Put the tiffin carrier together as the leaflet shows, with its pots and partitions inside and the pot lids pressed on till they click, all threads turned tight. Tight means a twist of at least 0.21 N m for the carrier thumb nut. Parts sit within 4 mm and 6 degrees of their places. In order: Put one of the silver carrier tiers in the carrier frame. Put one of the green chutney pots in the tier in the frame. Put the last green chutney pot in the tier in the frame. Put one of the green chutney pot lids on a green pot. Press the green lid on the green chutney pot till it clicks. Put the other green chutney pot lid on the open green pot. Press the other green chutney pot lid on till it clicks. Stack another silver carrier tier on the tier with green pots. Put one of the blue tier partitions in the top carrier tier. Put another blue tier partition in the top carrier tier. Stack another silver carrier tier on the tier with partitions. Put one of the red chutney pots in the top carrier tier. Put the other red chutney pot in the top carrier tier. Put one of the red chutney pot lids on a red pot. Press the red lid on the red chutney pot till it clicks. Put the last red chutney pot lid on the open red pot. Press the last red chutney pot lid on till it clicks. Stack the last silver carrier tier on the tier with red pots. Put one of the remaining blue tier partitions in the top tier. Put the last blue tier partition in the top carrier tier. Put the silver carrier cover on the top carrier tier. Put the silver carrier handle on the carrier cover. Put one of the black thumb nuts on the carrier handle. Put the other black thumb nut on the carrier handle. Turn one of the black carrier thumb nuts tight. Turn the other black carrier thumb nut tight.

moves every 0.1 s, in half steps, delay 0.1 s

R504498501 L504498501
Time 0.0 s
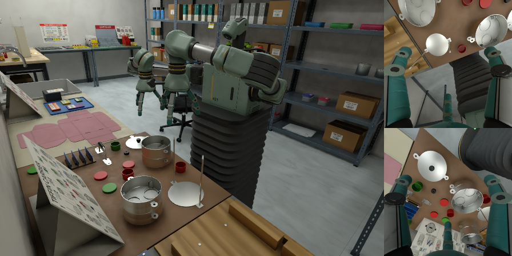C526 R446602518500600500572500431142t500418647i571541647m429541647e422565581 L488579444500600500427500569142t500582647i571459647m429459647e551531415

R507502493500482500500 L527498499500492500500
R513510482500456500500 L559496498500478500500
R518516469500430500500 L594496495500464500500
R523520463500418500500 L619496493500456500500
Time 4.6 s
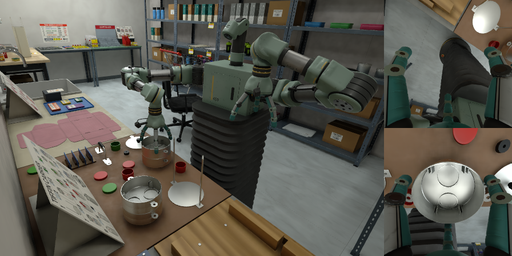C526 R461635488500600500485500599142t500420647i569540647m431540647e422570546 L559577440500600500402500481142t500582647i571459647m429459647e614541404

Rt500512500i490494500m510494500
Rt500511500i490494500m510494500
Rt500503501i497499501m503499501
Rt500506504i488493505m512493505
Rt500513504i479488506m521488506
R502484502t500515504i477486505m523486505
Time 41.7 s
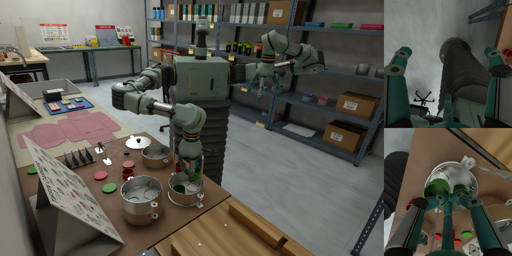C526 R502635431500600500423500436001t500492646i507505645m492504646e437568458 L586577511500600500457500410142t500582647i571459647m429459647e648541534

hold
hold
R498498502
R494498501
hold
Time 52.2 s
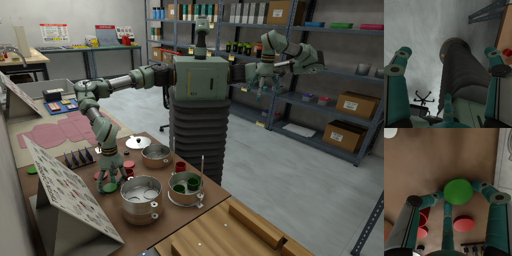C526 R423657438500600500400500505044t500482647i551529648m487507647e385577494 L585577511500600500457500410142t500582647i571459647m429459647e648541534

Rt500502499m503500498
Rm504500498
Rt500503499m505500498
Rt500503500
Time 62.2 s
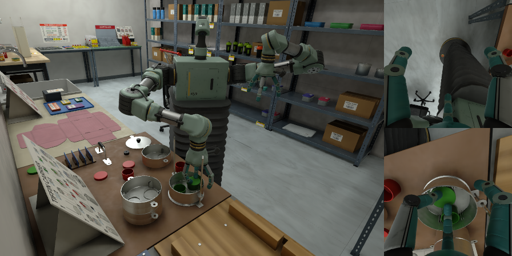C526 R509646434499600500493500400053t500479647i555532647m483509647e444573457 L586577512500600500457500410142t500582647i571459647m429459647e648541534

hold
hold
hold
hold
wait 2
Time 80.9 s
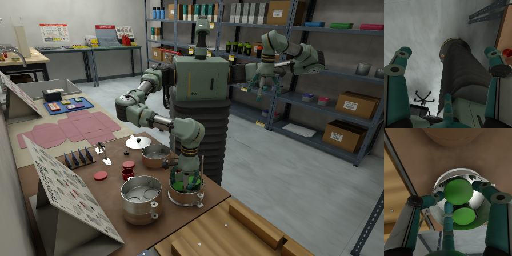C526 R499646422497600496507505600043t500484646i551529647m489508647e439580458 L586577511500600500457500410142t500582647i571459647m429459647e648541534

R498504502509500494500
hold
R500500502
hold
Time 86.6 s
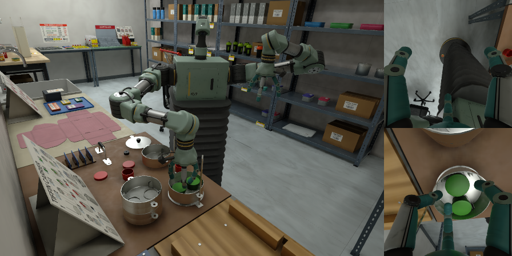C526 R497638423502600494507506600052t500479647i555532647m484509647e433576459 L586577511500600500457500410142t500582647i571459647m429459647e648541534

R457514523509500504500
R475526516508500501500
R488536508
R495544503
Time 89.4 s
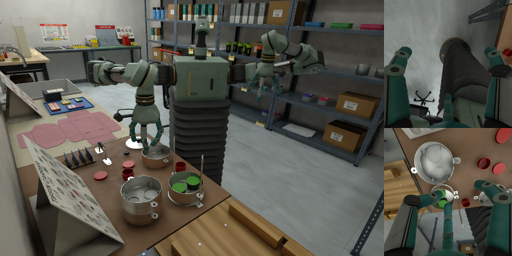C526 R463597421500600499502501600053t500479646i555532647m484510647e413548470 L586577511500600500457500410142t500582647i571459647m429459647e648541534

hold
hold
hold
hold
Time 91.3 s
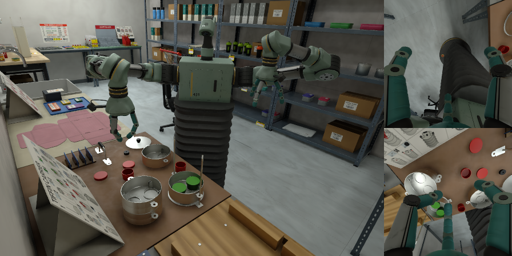C526 R436596434500600500530500595053t500479646i555532647m484510647e401548498 L579577486500600500433500425142t500582647i571459647m429459647e644541486

B517523414
B516523414
B516523417
B515522422
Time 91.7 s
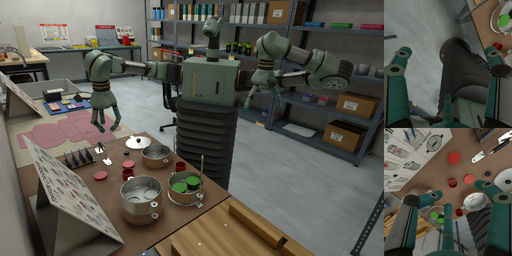C526 R417596450500600500551500586053t500479646i555532647m484510647e398548520 L568577467500600500418500443142t500582647i571459647m429459647e632541452

B514520428
B513517436
B510515445
B508512456
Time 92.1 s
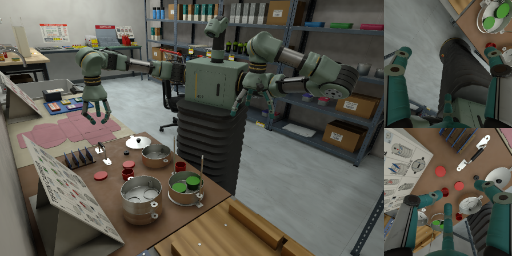C526 R405596465500600500567500574053t500479646i555532647m484510647e399548537 L557577453500600500408500460142t500582647i571459647m429459647e617541428

B506509467
B504505480
hold
hold
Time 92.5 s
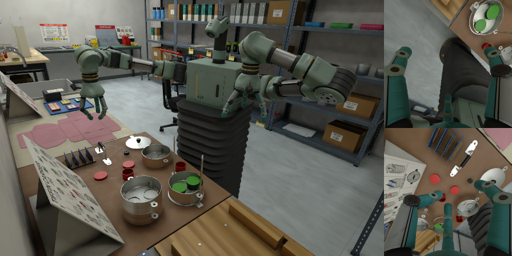C526 R400596473500600500573500569053t500479646i555532647m484510647e400548544 L551577448500600500405500468142t500582647i571459647m429459647e610541420

hold
hold
hold
L468516498500506500500
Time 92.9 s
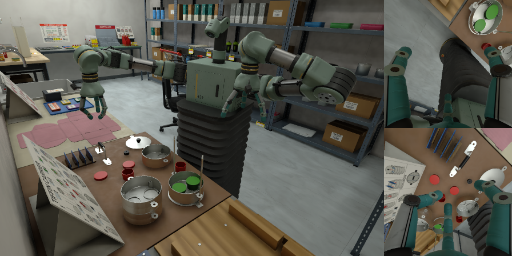C526 R400596474500600500573500569053t500479646i555532647m484510647e400548543 L551577449500600500405500468142t500582647i571459647m429459647e610541420

L434534496500514500500
L397554496500520500500
L378562499500524500500
L371568503500524500500
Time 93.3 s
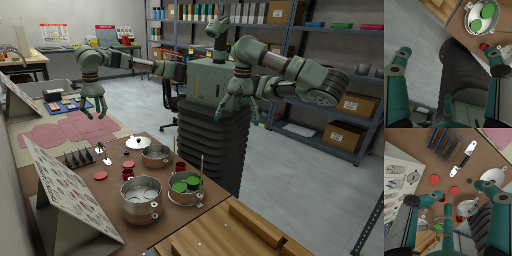C526 R400596473500600500573500569053t500479646i555532647m484510647e400548543 L540583448501600500403501474142t500582647i571459647m429459647e597543415

L372570512500526502500
L376572525500526502500
L380574537500526502500
L383574550500524502500
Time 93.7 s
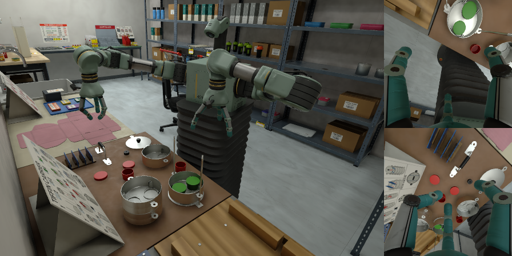C526 R400596473500600500573500569053t500479646i555532647m484510647e400548544 L519595450501600500401501489142t500582647i571459647m429459647e573548411

L387574561500526502500
L390572570500526502500
L395574575500526502500
L397574577500524502500
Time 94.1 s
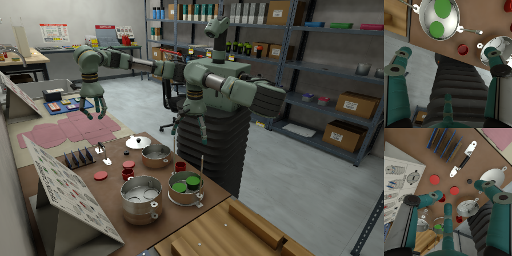C526 R400596473500600500573500569053t500479646i555532647m484510647e400548544 L500607459501600500400501503142t500582647i571459647m429459647e549554414

L399572577500524502500
L397572577500524502500
L397572577502526502500
L397572575502526502500
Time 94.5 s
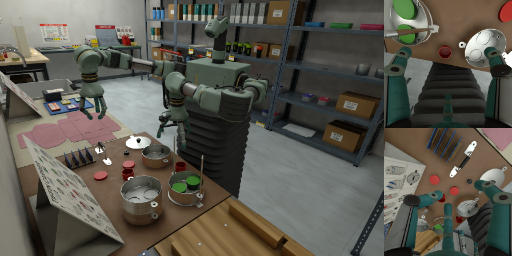C526 R400596473500600500573500569053t500479646i555532647m484510647e400548544 L483619472501600500401501517142t500582647i571459647m429459647e528561423

L399572575502526502500
L406568571500524502500
L417560564500522502500e423548569
L444540543e448534550
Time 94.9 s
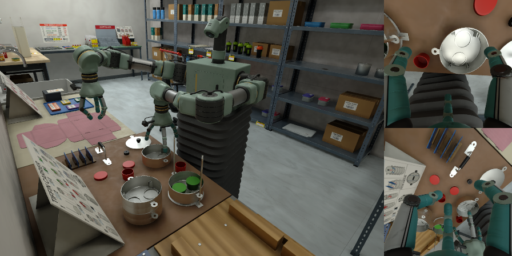C526 R400596473500600500573500569053t500479646i555532647m484510647e400548543 L466631484501600500405501531142t500582647i571459647m429459647e513568435

L473520524
hold
hold
L504496499500500502500
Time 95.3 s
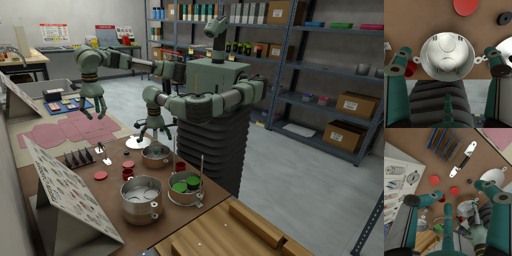C526 R400597473500600500573500569053t500479646i555532647m484510647e400548543 L461636488501600500406501535142t500582647i571459647m429459647e509571438

hold
Rt500504500i492496500m502499500 L502512500
Ri489494500 L504540501
Ri489494500 L506562501
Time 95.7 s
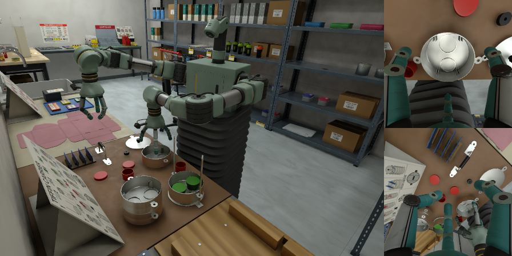C526 R400596473500600500573500569049t500481646i552530647m484509647e400548543 L461636488500600500406500535142t500582647i571459647m429459647e509572438

Ri490494500m501499500 L506568499
Ri490494500 L504554499
Ri490494500
Ri490494500
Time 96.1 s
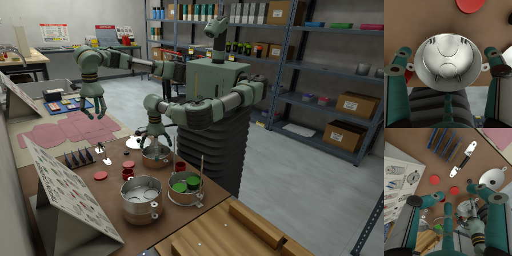C526 R400597473500600500573500569036t500483646i539523647m486508647e400548543 L461647487501600500406500535142t500582647i571459647m429459647e510578438

Ri490494500
Ri490494500
Ri490494500
Ri490494500
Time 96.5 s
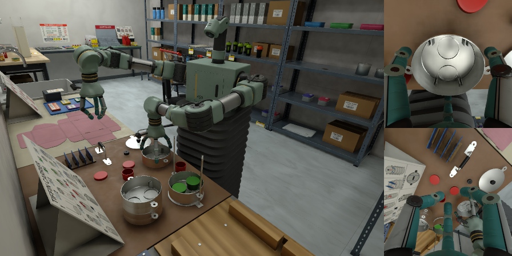C526 R400596474500600500573500569027t500483646i527516647m486508647e400548543 L461648488500600500406500535142t500582647i571459647m429459647e510579438

Ri490494500
R504496501t500501500i499499499m502499499 L504498499
Rt500507498i495497497m508495496
Rt500499500i497498500m501500500
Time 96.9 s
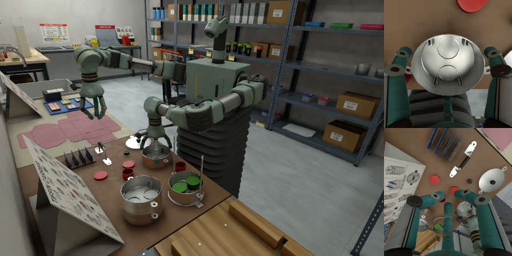C526 R400596473500600500573500569020t500484646i519511646m486508646e400548543 L461648487500600500406500535142t500582647i571459647m429459647e510579438

Rt500503499i492496498m505497498
Rt500497501i501500501m496503502
Rt500501500i501500500m499501500
Rt500498501i500500502m496502502
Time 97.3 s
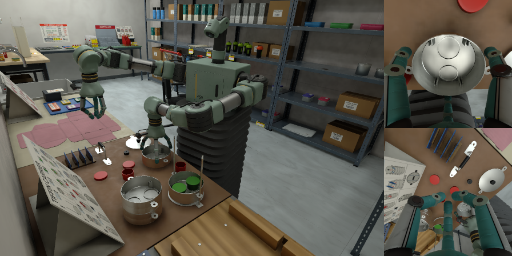C526 R400596473500600500573500569014t500485646i515509645m489506645e400548543 L461648487500600500406500535142t500582647i571459647m429459647e510579438

Rm497501501 Lt500496500i496502500m504502500
Lt500488500i489506500m511506500
Lt500488500i490506500m510506500
Rt500499500 Lt500493500i499501500m500501500
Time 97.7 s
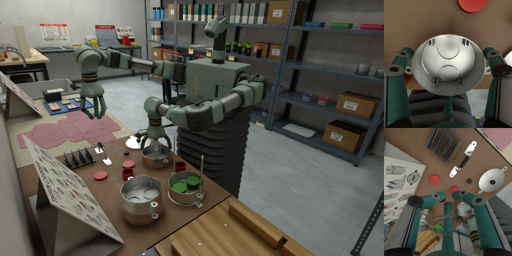C526 R400596473500600500573500569017t500484646i515508647m486508646e400548543 L461648487500600500406500535136t500576646i565462647m434461646e510579438

Lt500496503i493504504m508506504
Lt500490505i484510506m518511506
L504492501t500486504i477514505m525515505
L504478501t500485503m523514505
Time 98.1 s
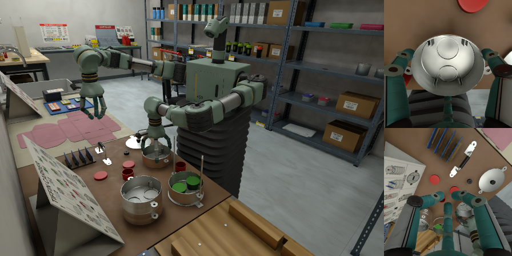C526 R400596473500600500573500569017t500483646i514508647m486508647e400548543 L461648487500600500406500535135t500576648i565463648m434462647e510579438

L509456497i478511504
L526426488
L549406476
R506496499 L575402467
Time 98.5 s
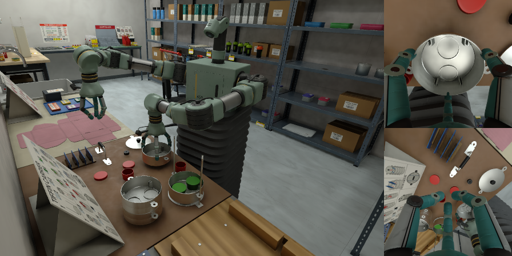C526 R400596473500600500573500569017t500483646i514508647m486508647e400548543 L463641486500600500406500535135t500576648i564463648m434462647e512572435

R506496499 L593408456e572446438
L604418452
L609426448
L609428448
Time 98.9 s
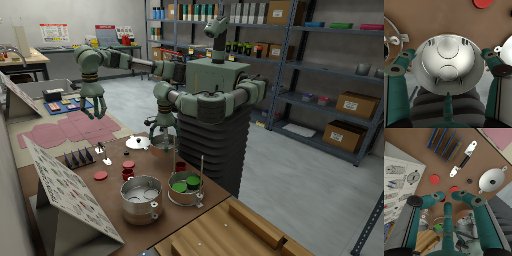C526 R400596473500600500573500569017t500483646i514508647m486508647e400548543 L477626479500600500406500535135t500576648i564463648m434462647e525564425

L609430446
L606430440
L601430433500498500500
L589428420
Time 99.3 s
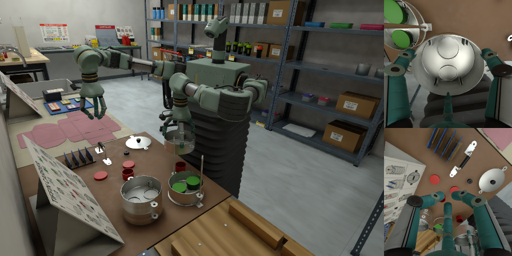C526 R400596473500600500573500569017t500483646i514508647m486508647e400548543 L494615470500600500406500535135t500576648i564463648m434462647e543556416

L579428411
L563430399
L550434393
L537440395
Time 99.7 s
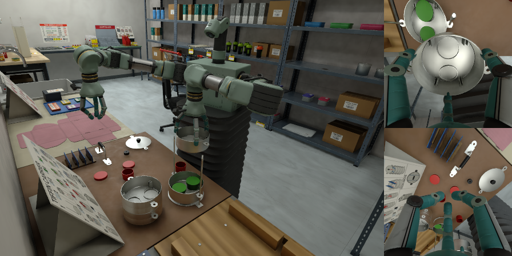C526 R400596473500600500573500569017t500483646i514508647m486508647e400548543 L506604455499600500406499534135t500576648i564463648m434462647e564548412

L527448403
L516464434
L508480465
hold
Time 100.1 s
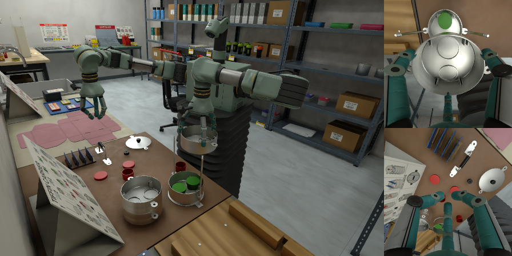C526 R400596473500600500573500569017t500483646i514508647m486508647e400548543 L510597440500600501406499534135t500576648i564463648m434462647e575543412

hold
L502496502
hold
hold
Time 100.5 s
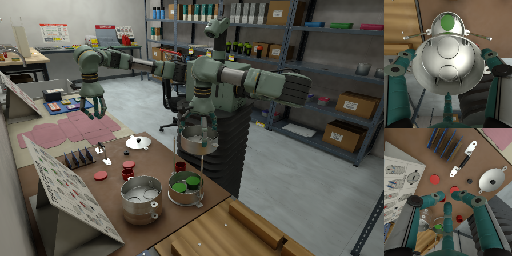C526 R400596473500600500573500569017t500483646i514508647m486508647e400548543 L511596440500600500406500534135t500576648i564463648m434462647e575543413

hold
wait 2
L482498487
L463500471500502500500
L451502457
